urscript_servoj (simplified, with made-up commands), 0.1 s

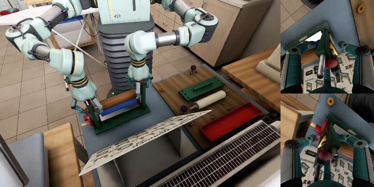R joints 80 35 -83 90 -134 110 89, 543 -196 862, 0 0 -100, -33 94 0, 67, tips 0 -42 147, 36 21 147, -36 21 147. L joints 82 17 -90 100 -133 109 158, 464 24 862, 0 0 -100, -34 94 0, 66, tips 0 41 146, 36 -21 147, -35 -21 146. Torso joints 331. Base. Camera 938 -23 1369, -66 7 -75, 13 99 -2
right: servoj([1.3900, 0.6161, -1.4508, 1.5681, -2.3428, 1.9267, 1.5524])
right: rq_move(135)
right: set_thumb([0.000, -0.042, 0.147])
right: set_index([0.036, 0.021, 0.147])
right: set_middle([-0.036, 0.021, 0.147])
left: servoj([1.4368, 0.3015, -1.5642, 1.7477, -2.3150, 1.8943, 2.7524])
left: rq_move(136)
left: set_thumb([0.000, 0.041, 0.146])
left: set_index([0.036, -0.021, 0.147])
left: set_middle([-0.035, -0.021, 0.146])
set_torso([0.331])
set_base([0.000, 0.000, 0.0000])

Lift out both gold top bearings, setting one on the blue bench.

right: servoj([1.3892, 0.6165, -1.4505, 1.5686, -2.3436, 1.9256, 1.5530])
right: rq_move(141)
right: set_thumb([0.000, -0.038, 0.147])
right: set_index([0.032, 0.019, 0.147])
right: set_middle([-0.032, 0.019, 0.147])
left: servoj([1.4364, 0.3021, -1.5644, 1.7459, -2.3151, 1.8928, 2.7510])
left: rq_move(142)
left: set_thumb([0.000, 0.037, 0.147])
left: set_index([0.032, -0.019, 0.147])
left: set_middle([-0.033, -0.019, 0.147])
set_base([0.000, 0.000, -0.0001])
